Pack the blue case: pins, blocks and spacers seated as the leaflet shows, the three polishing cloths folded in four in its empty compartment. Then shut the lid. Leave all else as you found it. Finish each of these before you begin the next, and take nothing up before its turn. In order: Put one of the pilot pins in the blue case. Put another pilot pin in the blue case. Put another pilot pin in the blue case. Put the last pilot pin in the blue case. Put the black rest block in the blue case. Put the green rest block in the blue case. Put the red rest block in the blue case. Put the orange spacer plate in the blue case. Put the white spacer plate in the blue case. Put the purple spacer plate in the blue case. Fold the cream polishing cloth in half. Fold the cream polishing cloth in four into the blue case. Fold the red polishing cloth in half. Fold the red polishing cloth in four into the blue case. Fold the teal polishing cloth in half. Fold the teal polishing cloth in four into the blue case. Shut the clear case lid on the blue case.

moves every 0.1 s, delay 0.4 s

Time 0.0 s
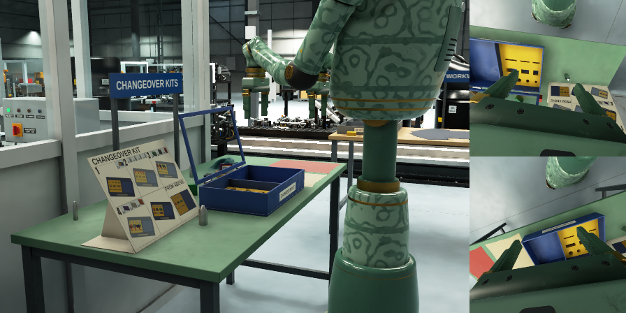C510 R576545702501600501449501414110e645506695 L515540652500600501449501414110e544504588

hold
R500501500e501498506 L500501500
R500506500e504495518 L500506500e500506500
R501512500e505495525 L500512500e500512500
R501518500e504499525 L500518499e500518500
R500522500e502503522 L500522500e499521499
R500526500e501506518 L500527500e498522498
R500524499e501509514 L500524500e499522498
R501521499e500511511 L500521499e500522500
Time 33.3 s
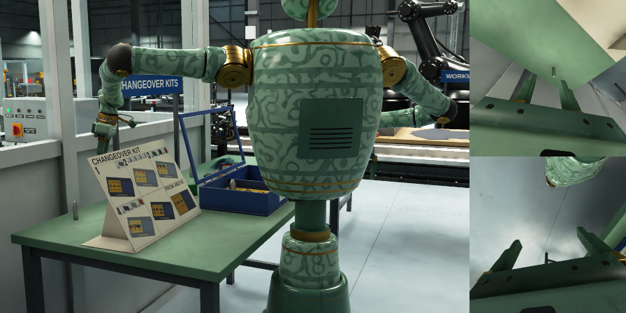C510 R614604696501600500401501486110e675535660 L381577660479598500500500400044e417493599

L482535492500498505500
L489534495500499503500
L494531497500499502500
L497525499
L500518500
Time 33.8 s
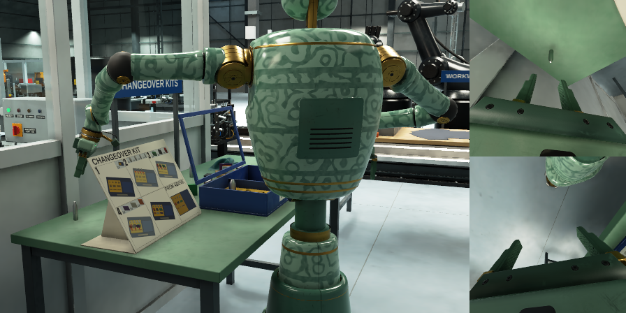C510 R614604696501600500401501486110e675535660 L362591651466594497509500400044e416500603

L501509500
hold
hold
hold
hold
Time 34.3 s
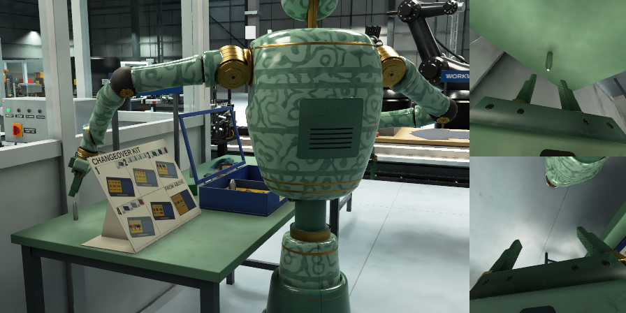C510 R614604696501600500401501486110e675535660 L358605649463593496511500401044e417510609

hold
L501500500
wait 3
L500502501
L500506501
L500511501
L500515501499500500500
L500518501e503512512
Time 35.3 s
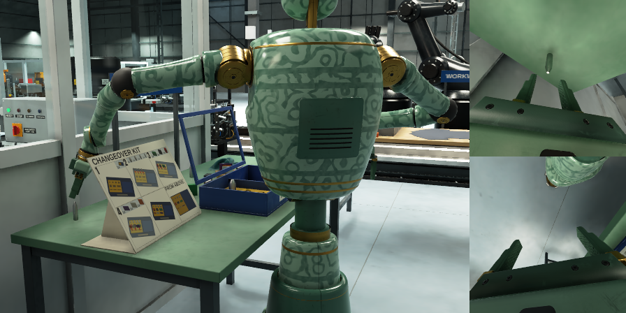C510 R614605696501600500401501486110e675535660 L358606649463593496511500401044e417510609

L500519500
L500517500
L501516499
L500512500
L500508500
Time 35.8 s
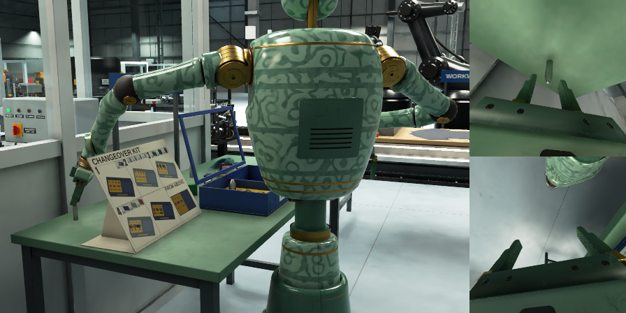C510 R614605696501600500401501486110e675535660 L358614650463593495511499401044e418515613

L500504500
hold
hold
L500500500500500500460
L500500500500500500460
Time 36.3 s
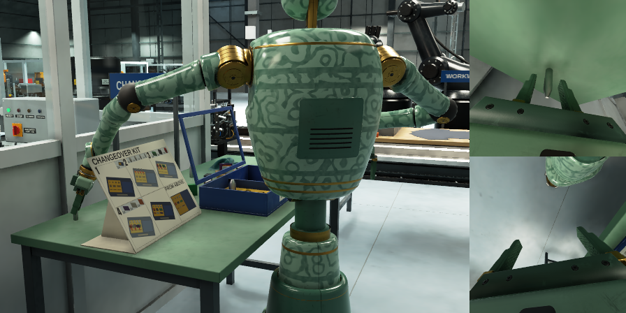C510 R614605696501600500401501486110e675535660 L358621650463593495511499401044e419521617

L500500500500500500470
hold
hold
hold
hold
hold
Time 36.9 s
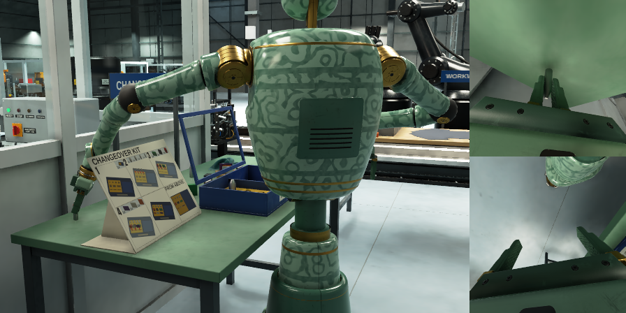C510 R614605696501600500401501486110e675535660 L358621650463593495511499401015e420522617

hold
hold
L500500499
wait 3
L500496499
L500491499
L501484500
L501480500
L502475500
L502471500500501499500
L503467500
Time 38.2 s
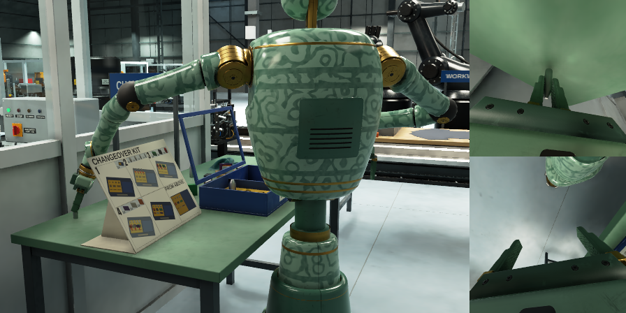C510 R614605696501600500401501486110e675535660 L358619650463593495511499401015e419520616

L505465500500501499500
L507465500500502499500
L509465500501502498500
L511466500501502498500
L513466501500503498500
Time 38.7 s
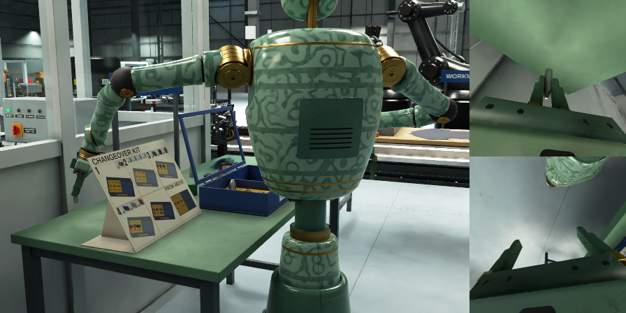C510 R614605696501600500401501486110e675535660 L359606650463593496510499401015e417509609

L516468501500504497500
L518469501500504496500
L522472501500505496500
L525474502500506495500
L528477502500507495500e505488485
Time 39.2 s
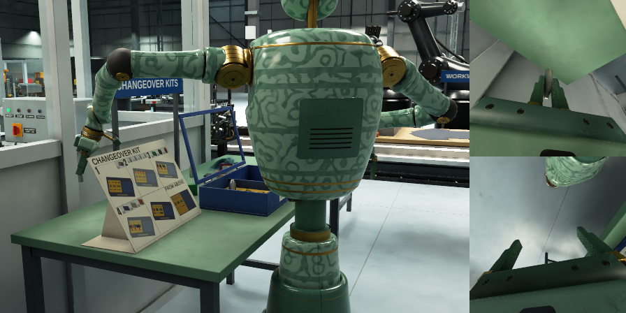C510 R614605696501600500401501486110e675535660 L365585650465594498505500400015e417496600

L530478502500507495500
L531480503499507495500
L531481504499507495500
L532482506499507495500
L532482506500507496500
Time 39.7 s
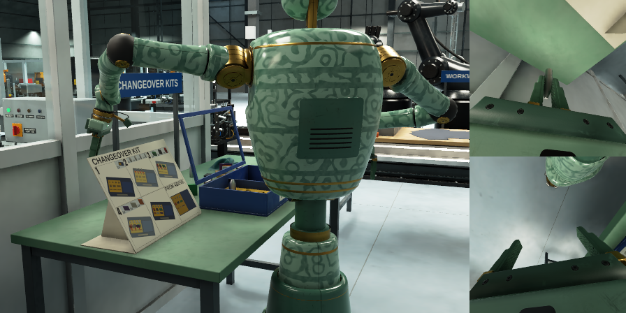C510 R614604696501600500401501486110e675535660 L378571651472596502494500400015e419487591

L531482507500507497500
L531482508499507497500
L531482509499507497500e501499498
L531482510500507498500
L530482510500507498500
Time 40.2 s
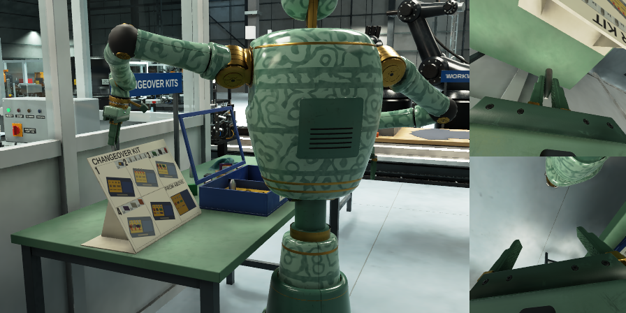C510 R614605696501600500401501486110e675535660 L394561653479598504481500402015e422481586

L530483510500507498500
L531484512500506499500
L531485512499507499500
L531486512499508499500e495507510
L532489513500509499500
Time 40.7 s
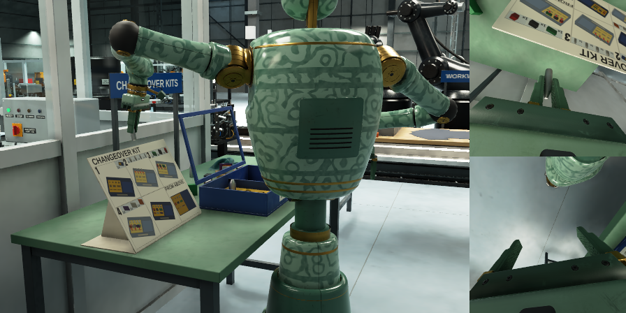C510 R614604696501600500401501486110e675535660 L411552658483598506469500405015e423479585

L533492513500510499500
L534496512499512498500
L534501511499513498500
L533505510499514497500
L531508509498515497500
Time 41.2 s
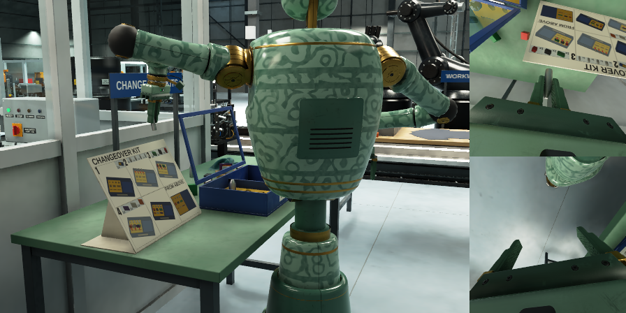C510 R614605696501600500401501486110e675535660 L427545665485599508455500411015e421481589

L530511509498515498500
L528514508498515498500
L526516507498515497500
L525516505498515497500
L524518504498515498500
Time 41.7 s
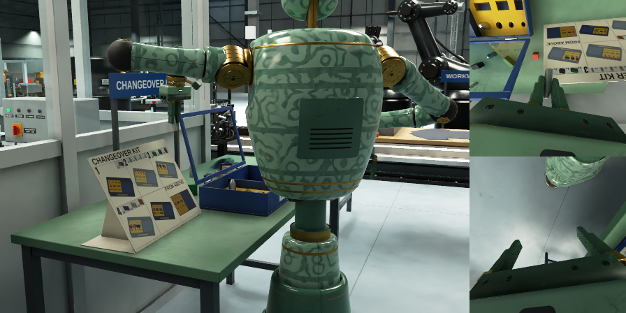C510 R614604696501600500401501486110e675535660 L445547670491599508434500425015e417490600

L523520504498515499500
L523521505497515499500e504525522
L523522505497514498500e506525521
L524523506498514498500
L524525505499512499500
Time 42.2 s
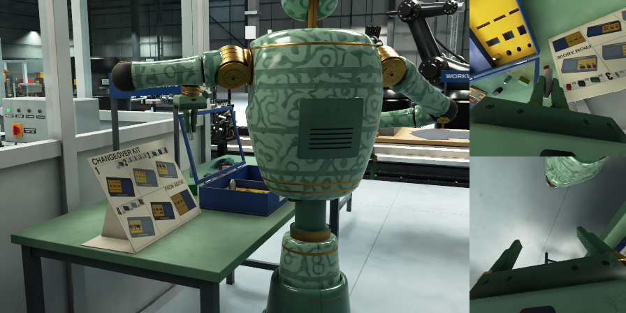C510 R614604696501600500401501486110e675535660 L457555674496600506417500444015e416505612

L524525506500509500500
L523525507502504501500
L521524508504499501500
L515520507506493502500
L509515506506488502500
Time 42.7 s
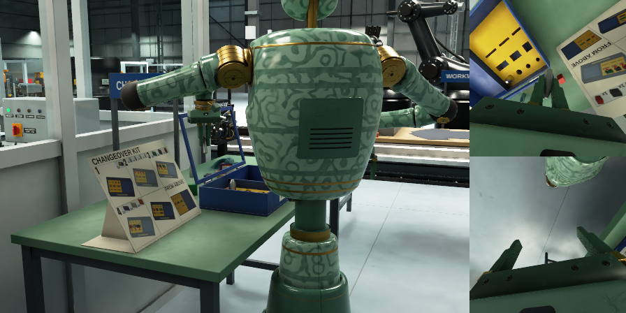C510 R614605696501600500401501486110e675535660 L471569677500600502405500468015e420520623

L504509505506486502500
L501506504506486503500
L500504503506486503500
L499503503505486503500
L498504503505486504500
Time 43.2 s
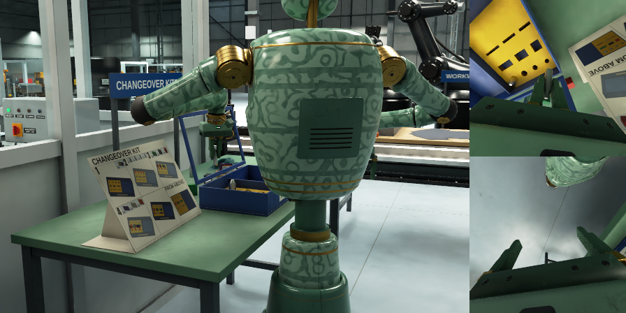C510 R614604696501600500401501486110e675535660 L479580681496599510409500459015e426532629

L498506503505486504500
L498508502505486504500
L499510502504487504500
L498514502504487505500
L498519503504486505500
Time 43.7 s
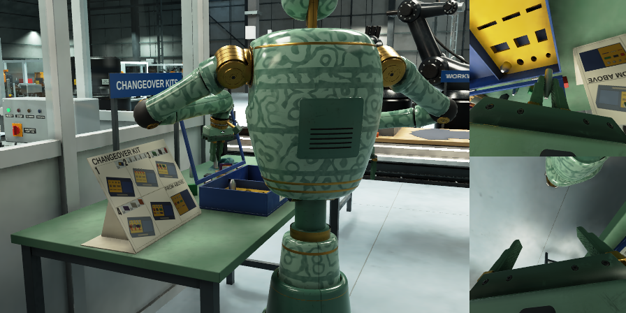C510 R614605696501600500401501486110e675535660 L479583683486598517423500436015e428535631

L498525503503487505500e513519500
L499530502503489504500
L499531500502492503500
L500529500502494502500
L500525500501497501500
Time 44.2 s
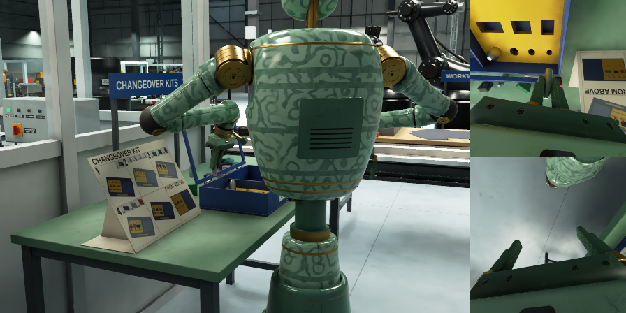C510 R614605696501600500401501486110e675535660 L478591685473595519442500419015e432540633

L500521500
L500516499500500500500
L500511499
hold
L500501500
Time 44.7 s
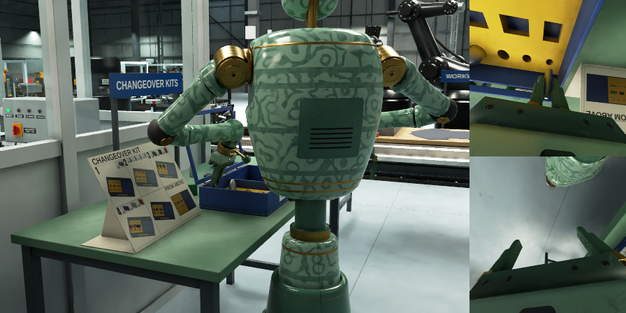C510 R614605696501600500401501486110e675535660 L477606685467593517452499412015e438549631

hold
hold
hold
L500501500
L500503500
L500504500
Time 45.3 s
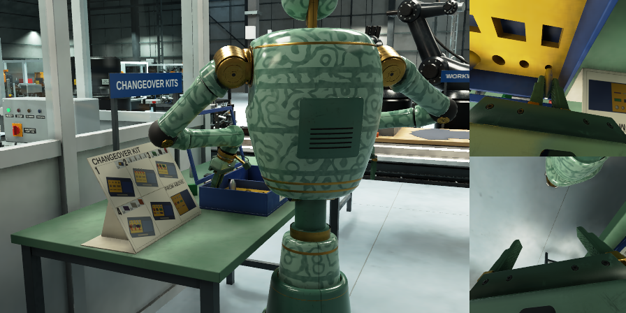C510 R614605696501600500401501486110e675535660 L477611685467593517452499412015e439550630

L500504500
L500504500
L500504500
L500504500
L500505499
L500505499
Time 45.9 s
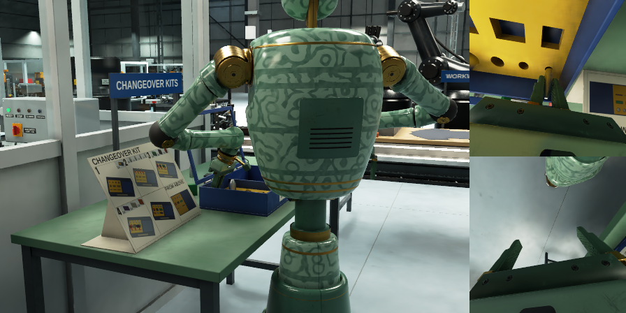C510 R614605696501600500401501486110e675535660 L477612685467593517452499412015e439551630

L500505500
L500505500
L501505500
L501505499
L500505499
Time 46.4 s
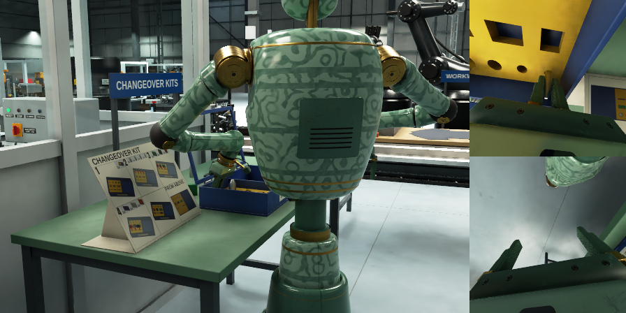C510 R614605696501600500401501486110e675535660 L477615685467593517452499412015e440552630

hold
hold
hold
L500500500500499500510
L500500500500499500508
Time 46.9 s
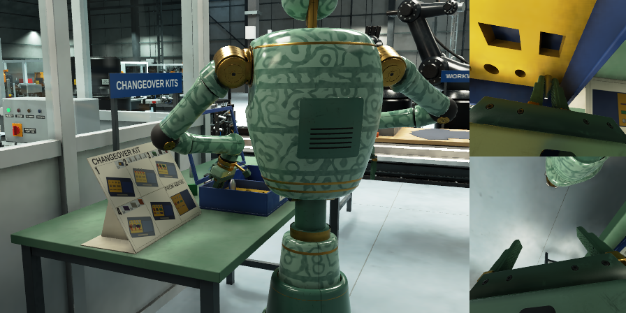C510 R614605696501600500401501486110e675535660 L477618685467593517452499412015e441553630

hold
hold
hold
hold
R507497499500499500460 L500492500
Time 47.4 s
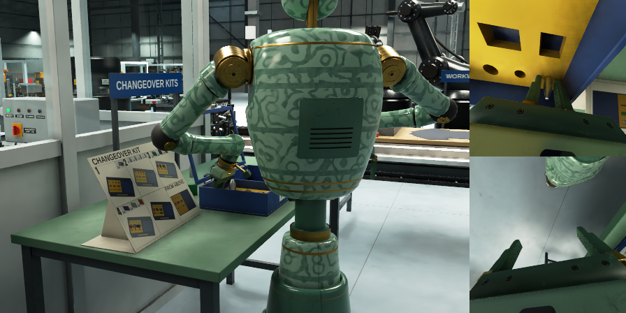C510 R614605696501600500401501486110e675535660 L477618685467593517453499412023e441553630

R515494498500499500460 L500484500
R525491496499499500460 L501475499
R532489495499498500470 L501469499e493491505
R538486494499497500500 L502463500500501500500
R542484494498497500500 L505460502500502500500
R544483494498497500500 L516464508500506501500
